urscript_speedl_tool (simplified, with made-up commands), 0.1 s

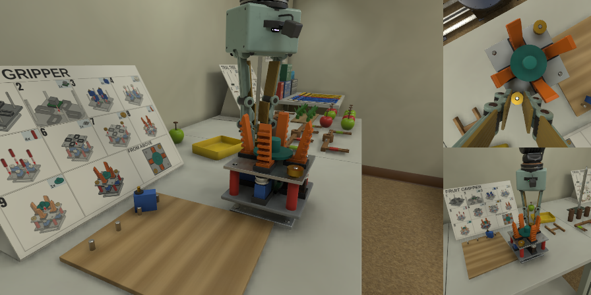R 76 146 543, 0 100 0, -89 0 -46, 24. Base. Camera 278, 1 31 95, 100 -2 0

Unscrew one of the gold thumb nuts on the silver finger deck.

speedl(in_tool([0.000, 0.000, 0.000, 0.01, -0.01, -0.32]), a=5)
rq_move(255)
set_base([0.000, 0.000, 0.00])
